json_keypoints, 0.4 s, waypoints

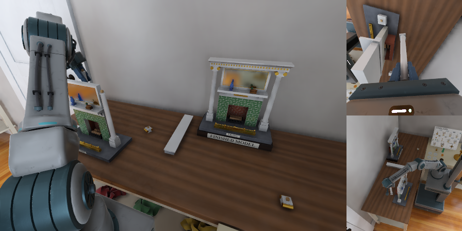R 534 412 266, 10 -36 -93, 96 28 0, 19. Base. Camera -16 -258 525, 79 33 -52, 37 -93 -2
{"arm": {"points": [521.5, 456.0, 376.7, 515.4, 406.9, 265.7, 552.7, 417.6, 265.7]}, "base": [0.0, 0.0, 0.000]}

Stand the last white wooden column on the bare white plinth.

{"arm": {"points": [487.5, 500.8, 372.3, 476.6, 455.1, 261.5, 496.6, 454.6, 261.5]}}
